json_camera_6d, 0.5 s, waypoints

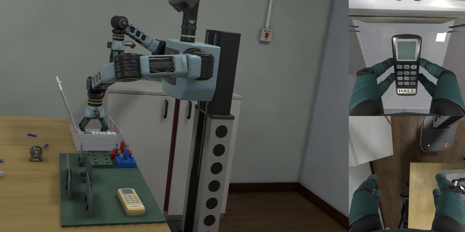R -296 -251 2063, -10 97 23, 29 25 -92, 112, tips 19 -66 131, 19 66 131, -19 66 131, -19 -66 131. L -344 84 1716, -10 97 23, -94 -2 -33, 44, tips 19 29 130, 19 -31 131, -19 -30 131, -19 30 131. Base. Camera 525, 10 -97 -23
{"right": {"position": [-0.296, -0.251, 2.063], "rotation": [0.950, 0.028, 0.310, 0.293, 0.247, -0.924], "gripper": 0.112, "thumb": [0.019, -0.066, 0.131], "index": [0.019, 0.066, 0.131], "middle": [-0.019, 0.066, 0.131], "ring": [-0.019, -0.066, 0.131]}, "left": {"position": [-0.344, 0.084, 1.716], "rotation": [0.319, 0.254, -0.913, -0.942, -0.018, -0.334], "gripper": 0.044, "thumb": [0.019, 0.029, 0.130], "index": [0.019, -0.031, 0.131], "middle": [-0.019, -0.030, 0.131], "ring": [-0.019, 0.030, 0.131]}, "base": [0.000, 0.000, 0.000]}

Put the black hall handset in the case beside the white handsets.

{"right": {"position": [-0.296, -0.251, 2.063], "rotation": [0.950, 0.029, 0.310, 0.293, 0.246, -0.924], "gripper": 0.112, "thumb": [0.019, -0.066, 0.131], "index": [0.019, 0.066, 0.131], "middle": [-0.019, 0.066, 0.131], "ring": [-0.019, -0.066, 0.131]}, "left": {"position": [-0.342, 0.066, 1.712], "rotation": [0.319, 0.255, -0.913, -0.942, -0.019, -0.335], "gripper": 0.074, "thumb": [0.019, 0.049, 0.131], "index": [0.019, -0.050, 0.131], "middle": [-0.019, -0.049, 0.131], "ring": [-0.019, 0.049, 0.131]}, "base": [0.000, 0.000, 0.000]}
